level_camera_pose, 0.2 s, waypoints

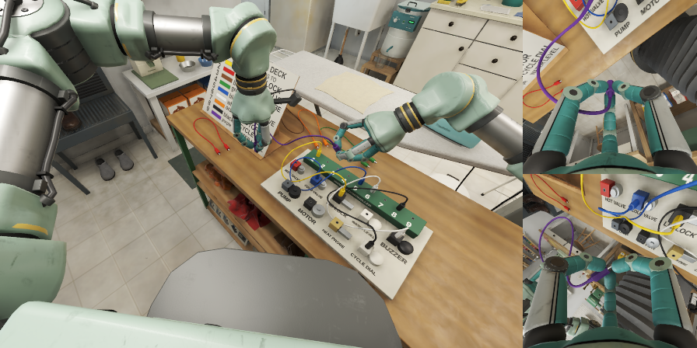R 196 393 383, -67 74 8, 27 34 -90, 11, tips 0 -15 132, 11 6 131, -11 7 132. L -14 370 397, 3 100 0, 58 -2 -81, 7, tips 0 12 146, 10 -5 146, -10 -6 145. Base. Camera 1408, 0 78 63, 100 0 0
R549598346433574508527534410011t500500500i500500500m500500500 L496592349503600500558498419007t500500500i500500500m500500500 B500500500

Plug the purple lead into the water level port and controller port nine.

R545598345430571508525535410000t500504498i499498500m503495496 L493592349500600500555500417021t501475484i472519476m527517477
